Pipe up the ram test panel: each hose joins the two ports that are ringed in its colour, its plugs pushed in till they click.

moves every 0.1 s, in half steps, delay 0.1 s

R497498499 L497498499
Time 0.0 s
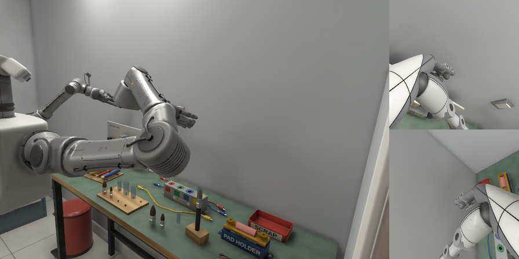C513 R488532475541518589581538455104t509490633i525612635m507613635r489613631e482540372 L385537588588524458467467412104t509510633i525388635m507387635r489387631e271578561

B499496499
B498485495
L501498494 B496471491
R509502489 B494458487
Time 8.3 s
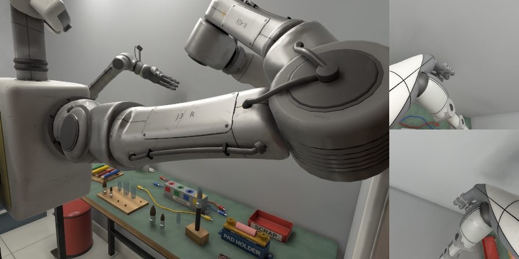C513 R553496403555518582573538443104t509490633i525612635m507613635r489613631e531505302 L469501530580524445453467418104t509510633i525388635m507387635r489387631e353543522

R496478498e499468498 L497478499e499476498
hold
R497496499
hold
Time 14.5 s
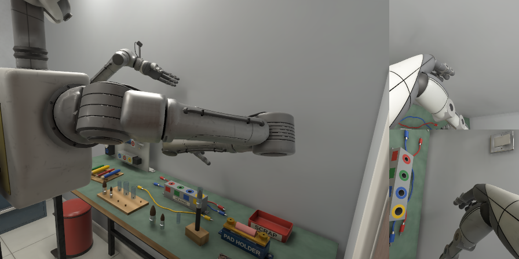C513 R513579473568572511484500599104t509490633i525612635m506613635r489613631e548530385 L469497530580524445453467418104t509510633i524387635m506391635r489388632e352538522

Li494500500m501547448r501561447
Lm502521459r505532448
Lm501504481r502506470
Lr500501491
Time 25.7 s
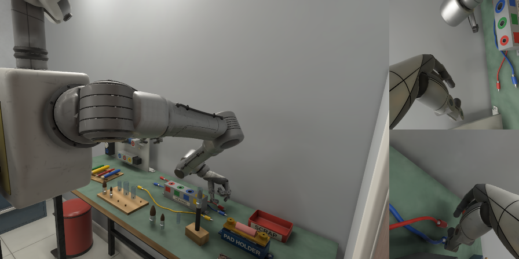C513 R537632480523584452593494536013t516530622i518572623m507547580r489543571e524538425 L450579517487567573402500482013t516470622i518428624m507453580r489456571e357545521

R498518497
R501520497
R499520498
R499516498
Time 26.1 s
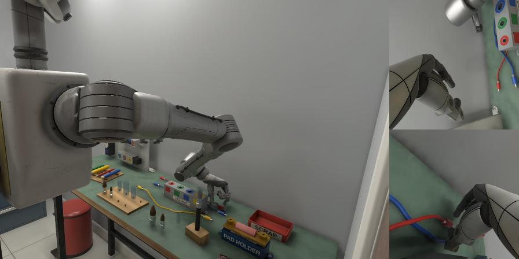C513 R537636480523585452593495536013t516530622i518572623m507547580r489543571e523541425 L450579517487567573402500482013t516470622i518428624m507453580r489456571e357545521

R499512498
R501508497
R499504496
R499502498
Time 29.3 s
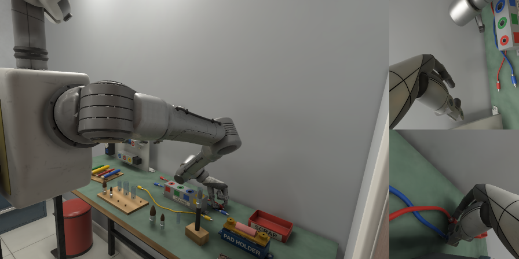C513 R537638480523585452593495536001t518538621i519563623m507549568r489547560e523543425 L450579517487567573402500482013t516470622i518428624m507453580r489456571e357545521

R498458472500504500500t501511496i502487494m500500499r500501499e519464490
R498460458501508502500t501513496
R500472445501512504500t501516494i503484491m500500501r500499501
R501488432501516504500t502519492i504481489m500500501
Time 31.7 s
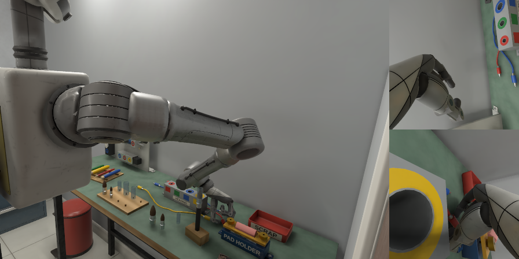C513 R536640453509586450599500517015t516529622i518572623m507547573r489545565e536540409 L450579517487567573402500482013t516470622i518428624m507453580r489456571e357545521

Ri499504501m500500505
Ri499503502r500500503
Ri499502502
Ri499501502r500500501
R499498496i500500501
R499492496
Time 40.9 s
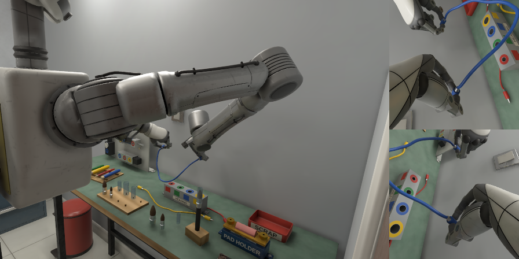C513 R512583486545586526451500587001t518539622i519563624m507549567r489546560e545494389 L466583517515571568402501521002t518462622i519438623m507451567r489453560e354543521

R472494509498462501500t504526488 L504494488498530501500t503473486
R472496509498462501500t504526488 L502494489498530501500t503473486
R472494509498466501500t504526488 L503492491500528500500t503473486e484464505
R477494508500470500500t504526488 L502494492500526500500t503473486e491468504
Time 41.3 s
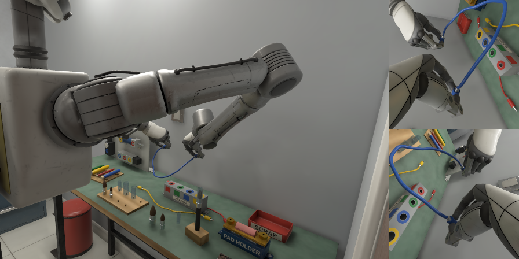C513 R506582488535586536428500570001t518539622i519563624m507549567r489546560e544492389 L468582514529572563409500542002t518462622i519438623m507451567r489453560e349537522

R483494507500476500500t504526488 L503494493498520501500t503473486
R489496502498484501500t504526488 L501496494498512501500t503473486
R493498500t503525488i505474483 Lt503476489i504521488
R496498498501498502500t502520491i504478487m500500499r500501499 L499498498500502500500t502481492i503516492m500499499r500499499
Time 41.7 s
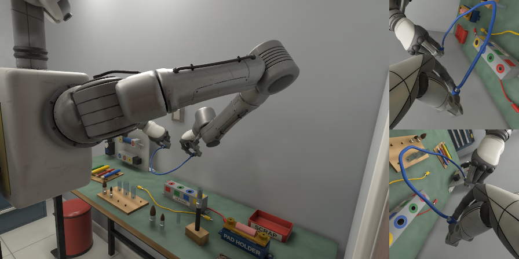C513 R503582490529587540418501558001t518539622i519563624m507549567r489546560e543490391 L468581513537572559415500553002t518462622i519438623m507451567r489453560e347532522

Rt502515494i503483491 L499498498t501487494i501511495
R501498497t502511496i502486493 Lt501488495
Lt501488495i497511494r500501500
Rm500500501
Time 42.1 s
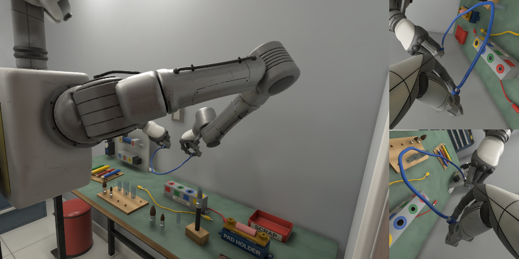C513 R502582490529587541418500558002t518538621i520563624m507549567r489547559e544491390 L469581513537572559416500554003t518463622i519438624m507450567r489452559e346531522

hold
Lt501487495i502511495m500501501r500500501
B500501500
B500505500
B499511500
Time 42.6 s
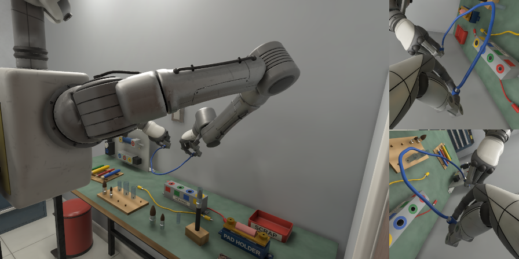C513 R502582490529587541418500558002t518538621i519563624m507549568r489547559e543491390 L468581513537572559416499554002t518463622i519438624m507451567r489453560e346531523

B498518499
B497525499
B497533499
L494498499499500498500 B496539499
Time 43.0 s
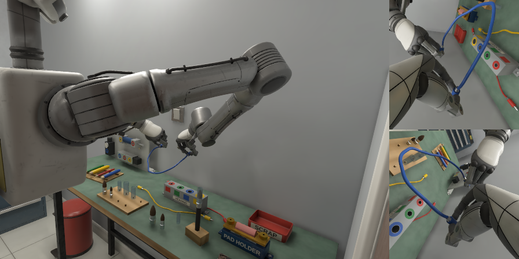C513 R497582493528587541418499558002t518538621i519563624m507549568r489547559e537491394 L463581516537572559416499554002t518463622i519438624m507451567r489453560e340531526

B495545498
B495550498
L497498499t501487495 B495555498
Lt501487495 B494559498
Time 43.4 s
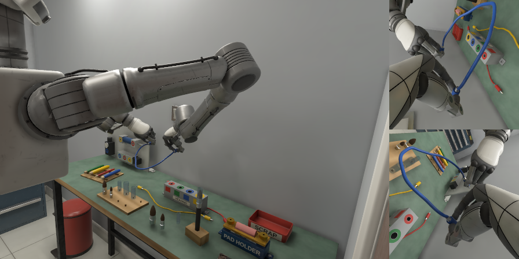C513 R481582502529587541419500558002t518538621i519563624m507549568r489547559e521491403 L447581526537572558416500554002t518463622i519438624m507451567r489453560e325532536

Lt501487495 B493563498
Lt501487495 B493567498
Lt501487495 B493569498
Lt501487495 B493571498
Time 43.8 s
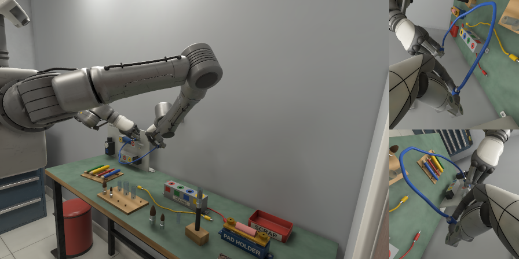C513 R458582515529587541419500559002t518538621i519563624m507549568r489547559e498491415 L424581539538572558416500555002t518463622i519438624m507451567r489453560e302532550

Lt501487495 B493572498
Lt501487495 B493573498
Lt501487495 B493573498
Lt501487494 B493571497
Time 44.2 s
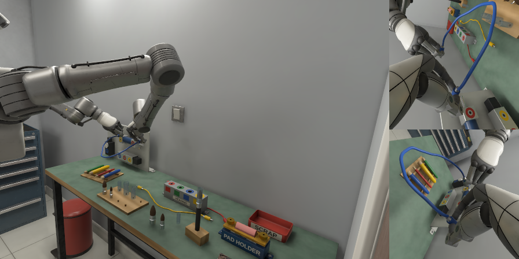C513 R432582531529587540419500559002t518538621i519563624m507549568r489547559e471491430 L398581555538572558417500555002t518463622i519438624m507451567r489453560e276532566

Lt501487494 B493569497
Lt501487495 B493567498
Lt501487495 B494564498
Lt501487495 B494560498
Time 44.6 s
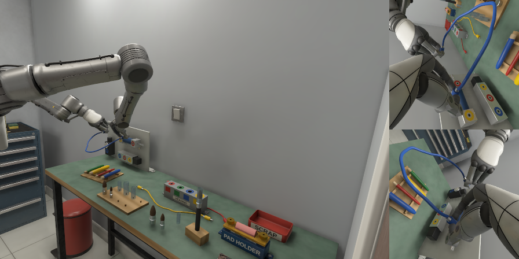C513 R407582546530587540420500560002t518538621i519563624m507549568r489547559e445491445 L373581570539572557417500556002t518463622i519438624m507451567r489453560e251532582

Lt501487495 B494556498
Lt501487495 B495551499
Lt501487495 B496545499
Lt501487495 B496540499
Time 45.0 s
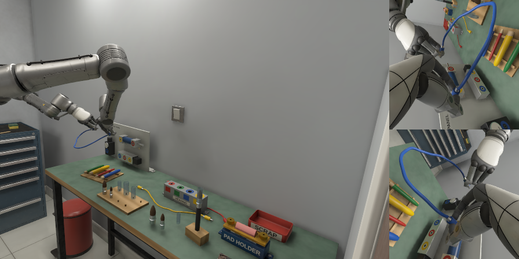C513 R386582558530587540420500560002t518538621i519563624m507549568r489547559e424491457 L353581582539572557417500556002t518463622i519438624m507451567r489453560e231532595

Lt501487495 B496533499
Lt501487495 B497526499
Lt501487495 B498519499
Lt501487495 B499513499
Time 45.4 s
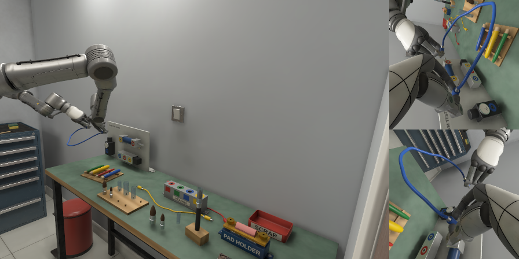C513 R374582566530587540420500560002t518538621i519563624m507549568r489547559e412491464 L340581590539572557418500557002t518463622i519438624m507451567r489453560e219532603

Rt503512496r500499501 Lt501487495
Lt501487495
Lt501487495
Lt501487494
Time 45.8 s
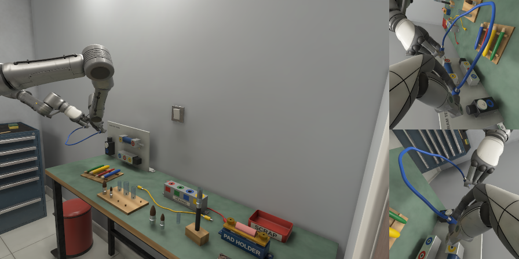C513 R371582567530587540420500561002t518538621i519563624m507549568r489547560e409491466 L338581592539572557418500557002t518463622i519438624m507451567r489453560e217532605

Lt501487494
Rt504512496 Lt501487495
Rt504512496 Lt501487495i502510495
Rt504512496 Lt501487495
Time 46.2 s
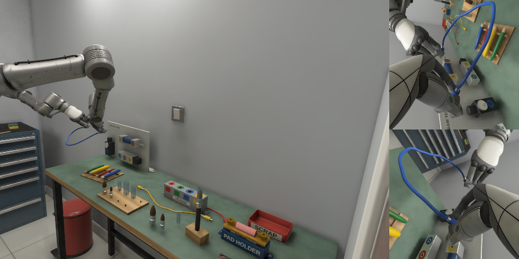C513 R371582567530587540420500561002t518538621i519563624m507549568r489546560e409491466 L338581591539572557418500557002t518463622i519438624m507451567r489453560e217532605

Rt504512496 Lt501487495
Rt504512496 Lt501487495
Rt504512496 Lt501487495
R502506503500502500500t504512496 L502506503t501487495
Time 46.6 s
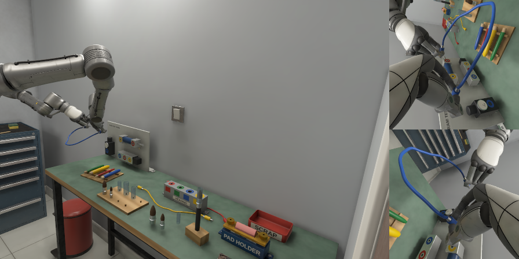C513 R372582567530587540420500561002t518538621i519563624m507549568r489546560e409491466 L339581591539572557418500557002t518463622i519438624m507451567r489453560e217532605

R505514511498504501500t504512496 L507514507t501487495
R513530523498508501500t504512496 L517530518498500501500t501487495
R519544533498512501500t504512496i502487493 L525544527497502502500t501487495
R525558541497516502500t504515495i502484491 L532560534t501485494i502512494
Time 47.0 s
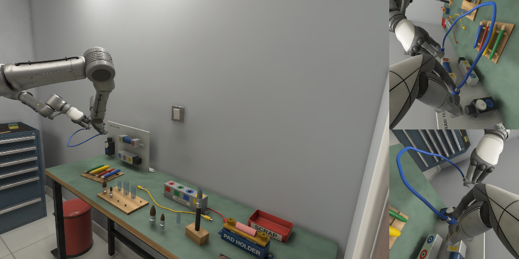C513 R373585569531587538422500563002t518538622i519563624m507549568r489546560e409494469 L340585594539572557418500557002t518463622i519438624m507451567r489453560e218534605

R524568544498518504500t504518493i503481489 L534568537497500502500t501483493i502514493
R519572540498514504500t505521491i505479487 L530572531t501480491i503517491
R517570532498510501500t505523490i505477485 L524568522t502477489i504519489
R510566522500506500500t506525488i506474483 L516568513500500500500t503475488i504522487
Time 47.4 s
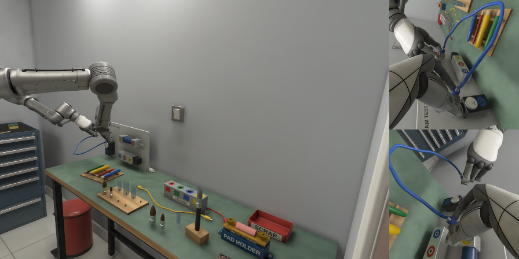C513 R378600579532589532430500571001t518538621i519563624m507549568r489546560e408506477 L348599601538575555418500557002t518463622i520438624m507451567r489453560e225541604

R504566514t505527487i506473482 L513566508t503473487i502524485
R504566509 L511566505t503473487
R504566509 L511564505t503475488i505522487
R505556511 L511556505t503475488
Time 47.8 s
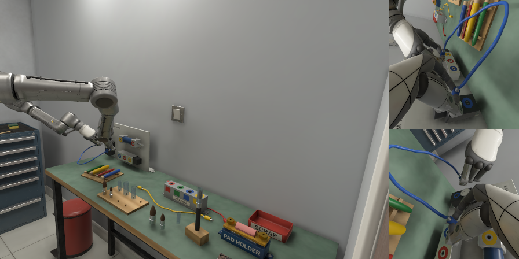C513 R380615583533589530432500573001t518538621i519563624m507549568r489546560e407521481 L351614604538575554418500557002t518462622i519438624m507451567r489453560e228552601

R503546512 L510546508t502480491i504517491
R506530513t505524489i505475484 L509530511t501485493i502513494m500500499r500500499
R507516510t506526488i506473482 L509516511t501487494i502510495
R507506507t505525488i505474483 L506506508t501487494
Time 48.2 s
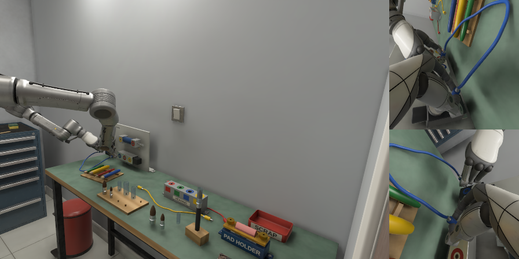C513 R382625586533589531432500573001t518539621i519563624m507549568r489546560e405531483 L354625606538575554418500557002t518463622i519438624m507451567r489453560e232559598

R503502505t505522490i505477485 L503502505t501487495m500500501
Rt505517493i504482489m500500499r500501499 Lt501487495r500500501
Rt504512496i502487493 Lt501487495
R499498498t504512496 Lt501487495
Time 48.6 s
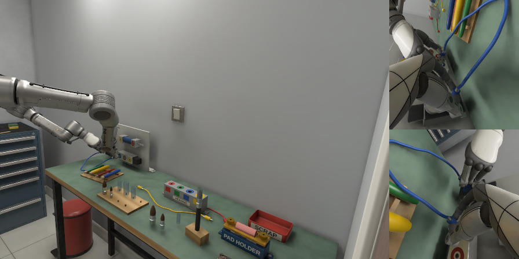C513 R383626588533589531432500573001t518538621i519563624m507549567r489547560e404532484 L355626608538575555418500557002t518463622i519438624m507451567r489453559e233560597

Rt504512496 Lt501487495
Rt504512496m500500501r500499501 Lt501487495
R500498500t504512496 L502498499t501487495
R504498502498498501500t504512496 L504498502498500501500t501487495
R506498506497496502500t504512496 L506498506t501487495
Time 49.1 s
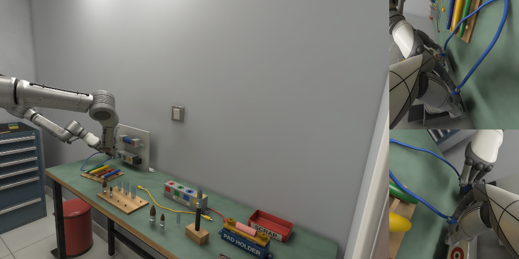C513 R383626588533589531432500573002t518538622i519563624m507549567r489547560e404532484 L355626608538575555418500557002t518463622i519438624m507451568r489453560e233560597

R507498507498496504500t504512496 L506498508497500499500t501487495
R507498507t504512496 L504498507t501487495
R504498507t504513495i503485492 L504498507t501487495
R503498505t504512496i502487493 L505498504t501487495
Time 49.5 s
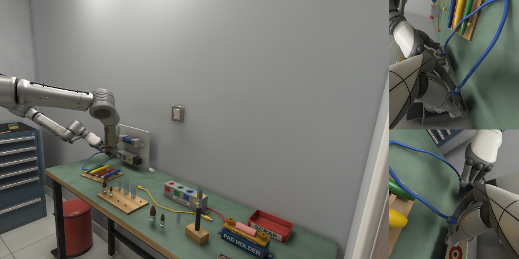C513 R385627589531590530430500572002t518538622i519563624m507549568r489546560e403531487 L356626610538576553418501557002t518463622i519438624m507451568r489453560e235558598

Rt504513495i503485492 L504498502t501487495
R501498502t505516494i504483491 Lt501484493i502513494
Rt505519492i504480488 Lt501481492i503516492
Rt505522491i501477486 Lt502478490i504518490
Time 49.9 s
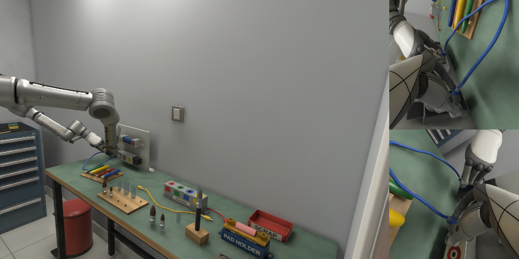C513 R385626590531590530430500572001t518538622i523562624m507549568r489546560e402531488 L357626611538576553418501557002t518463622i519438624m507451568r489453560e236558598

R500500500t506521491i497478485 L500498500t502476489i504520489
Rt506522490i501478486 Lt503473487i505523486
Rt506525488i504477485 Lt503472486i505524485
Rt507526487 Lt503472486
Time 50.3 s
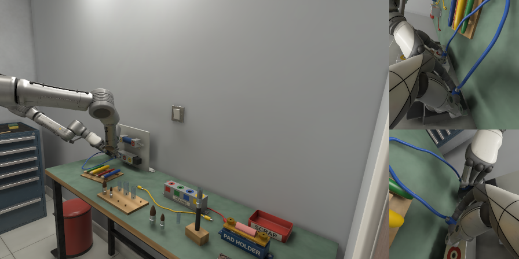C513 R385627591530590530430500571002t518538622i519562624m507549568r489546560e402531488 L357626611538576553418501557002t518463622i519438623m507451568r489453560e236558598

Rt507528486i505475483 Lt503472486
Rt507528486 Lt503472486
Rt507528486 Lt503472486
Rt507528486 Lt503472486
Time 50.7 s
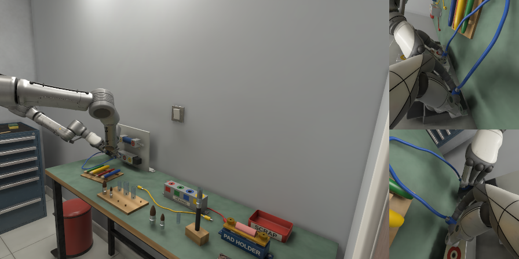C513 R385627590530590530430500571001t518538622i519562624m507549568r489546560e402531488 L357626611538576553418501557002t518463622i519438624m507451568r489453560e236558598

Rt507528486 Lt503472486
Lt503472486
R503498498501500497500t507528485 Lt503472486
R503496498504498495500 Lt503472486
R503496498507494493500t507528485 Lt503472486
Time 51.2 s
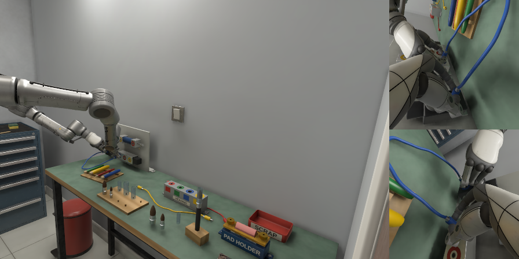C513 R385627590531590531430500571001t518538622i519562624m507549568r489546560e402531488 L357626611538576553418501557002t518463622i519438623m507451568r489453560e236558598

R503496498511492491500t507528485 Lt503472486
R501494497514488488500t507528485 Lt503472486
R501494497516488487500t507528485 Lt503472486
R501494497516488487500t507528486 Lt503472486
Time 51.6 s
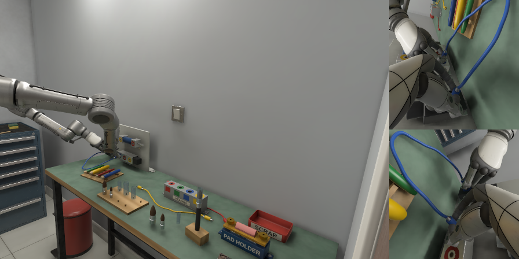C513 R385627590535585540425500566002t518538622i519562624m507549568r489546560e404536484 L357626611538576553418501557002t518463622i519438623m507451568r489453560e236558598

R500492500514490488500t507528485 Lt503472486
R500492500511492491500t507528485 Lt503472486
Rt507528485 Lt503472486
Rt507528485i505476484 Lt503472486
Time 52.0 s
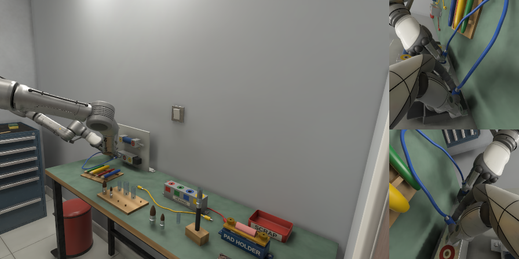C513 R385626590538579549420501561000t518539622i519561624m507549568r489546560e405542478 L357626611538576553418501557002t518463622i519438623m507451568r489453560e236558598

Rt507524488i505478486 Lt503472486
Rt501520491i504481488 Lt503472486
Rt499495503i499503503m500498513r500497511 Lt503472486
Rt499499503i499500503 Lt503472486
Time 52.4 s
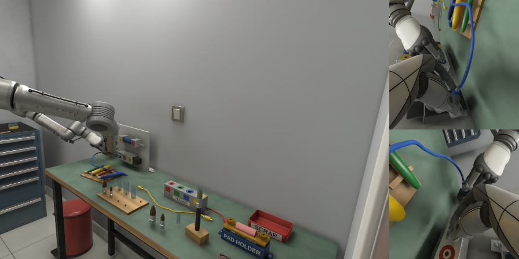C513 R385626591538578549420501561000t519546620i520555621m507549568r489546561e405543478 L357626611538576553418501557002t518463622i519438623m507451568r489453560e236558598

Rt500500502i500499502 Lt503472486
Rt500503501 Lt503472486
Rt500503499i501496498m499500498r500500499 Lt503472486
Rt500503499m500500497r500500497 Lt503472486
Rt500503498m500500496r500500497 Lt503472486
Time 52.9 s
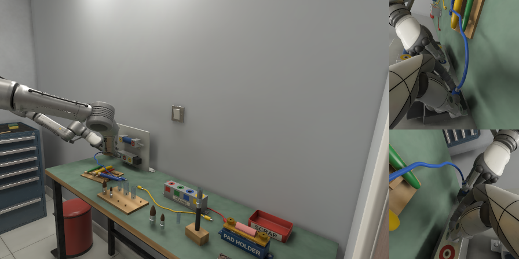C513 R385626591538578549420501561000t519544623i520556624m507547579r489543570e405543478 L357626611538576553418501557002t518463622i519438623m507451568r489453560e236558598

Rm500500497r500500497 Lt504469483i506527482
R501498502m500500497r500501498 L504498502499500503500t504468482
Rr500501498 Lt504468482i506528481
Lt504467482
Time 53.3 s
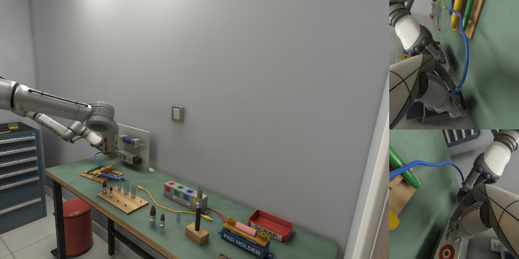C513 R385626591538578549420501561000t519544622i520556624m507547575r489544567e405543478 L357626611537576553418500557002t518463622i519438623m507451568r489453560e236557598

Rm500500499 Lt504467482
R499498498 L499498498t504468482
Lt504468482
Ri500497499 Lt504468482
Lt504468482
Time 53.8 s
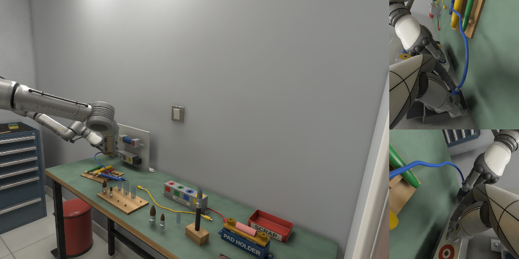C513 R386626591538578549420501561000t519544622i520556624m507547574r489544566e405543478 L357626611537576553418500557002t518462622i519438624m507451568r489453560e237557598

Rt500502499 Lt504468482
Ri501498498 Lt504468482
L502498499t504468482
L504498502t504468482
Ri500498499 L506500506500502500500t504468482
L508500509t504468482
L509500511t504468482
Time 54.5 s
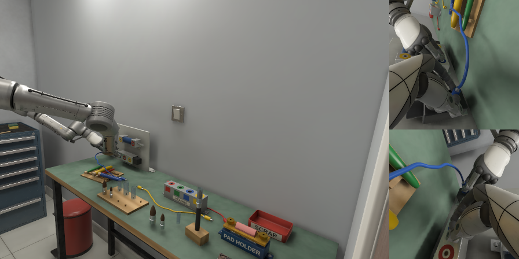C513 R385626591538578549420501561000t519544622i520557623m507547574r489544566e405543478 L358626612537576553418500557002t518462622i519438624m507451568r489453560e237556599

L512502514t504468482
L513502516t504468482
L514502517t504469484i507529478
L514502517498500501500t504469484
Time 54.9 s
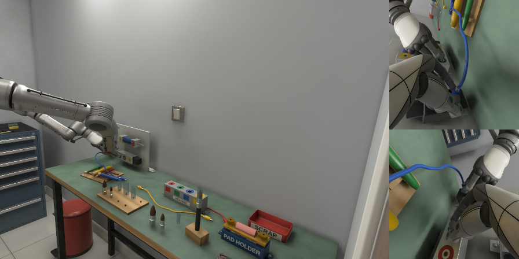C513 R385625591538578549420501561000t519544622i520557623m507547574r489544566e405543478 L358626612538576553418500558002t518463621i519438623m507451568r489453560e238556598

Lt504468484
Lt504468483
Lt504468483
Lt504468483
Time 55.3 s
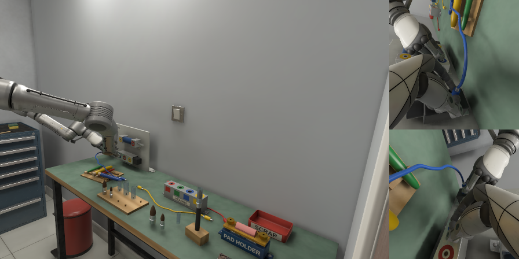C513 R385625591538578549420501561000t519544622i520557623m507547574r489544566e404543479 L358626612539575553419500558002t517463622i519438623m507451568r489454559e238557598

Lt504468483
L514502517t504468483
Lt504468483
L515502519t504468484
Lt504468484
Lt504468484
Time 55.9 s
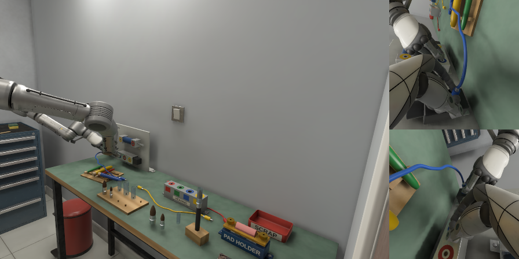C513 R385625591538578549420501561000t519544622i520557623m507547574r489544566e404543479 L358626612539575554419500559002t517463622i519438623m507451568r489454559e238557598

Lt504468483i507528479
Lt504468483
Lt504467484
Lt504467484
L516502521t504467484
Rt500501499 Lt504467483
Lt504467483
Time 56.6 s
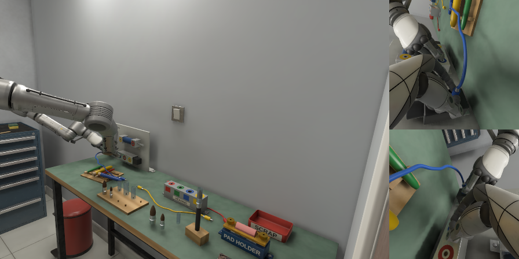C513 R385625591538578549420501561000t519544622i520557623m507547574r489544566e404543479 L358626612539575554419500559003t517464622i519439623m507451568r489454559e238557598

Lt504467484
Rt500502500 L514502522t504467484
Lt504467484
Lt504467484
Lt504467484
L515504523t504467484
Lt504467484
L517504525t504467484
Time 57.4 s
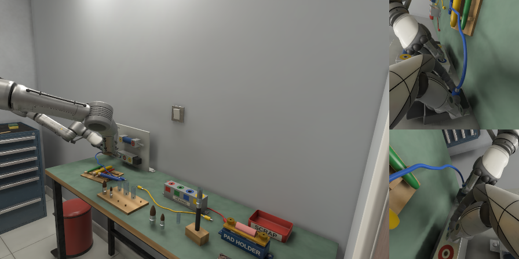C513 R385625591538578549420501561000t518543622i520556623m507547574r489544566e404543479 L359626612540574554419500559003t517464622i519439623m507451568r489454559e238558598

Lt504467484
Lt504467484
L517504525t504467484
Lt504467484
Lt504467484
L515504523t504467484
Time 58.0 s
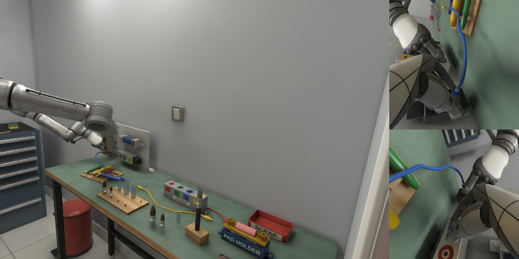C513 R385625591538578549420501561000t518543622i520556623m507547574r489544566e404543479 L359626612540574554419500559003t517464622i519439623m507451568r489454559e238558598

L514502517t504467484
L509502511494496509500t504467484
L511502509501496516500t504467484
L513502508508498526500t504467484
L513504508514498532500t504467484
